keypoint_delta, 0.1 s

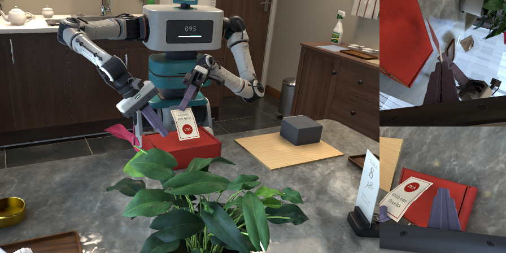R -57 527 1146, 60 80 3, -69 54 -48, 0. L -1 480 1252, -32 40 -86, 23 -85 -48, 0. Base. Camera 660, 2 40 92, 100 -5 0

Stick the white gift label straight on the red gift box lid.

R500500500503497502497502498 L501500501497504502500497497 B500500500
